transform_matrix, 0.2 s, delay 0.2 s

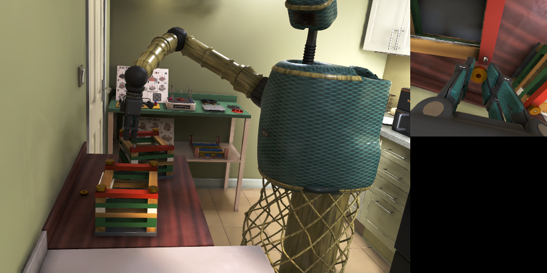R 694 -206 195, 7 -1 -100, 13 99 0, 25. Base. Camera 990 1166 626, -40 -87 -29, -92 39 9
matrix: -0.989 0.128 0.074 0.694 0.128 0.992 -0.006 -0.206 -0.075 0.003 -0.997 0.195; gripper: 0.025
base: 0.000 0.000 0.000

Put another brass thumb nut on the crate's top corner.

matrix: -0.989 0.128 0.073 0.690 0.128 0.992 -0.004 -0.198 -0.073 0.006 -0.997 0.195; gripper: 0.000
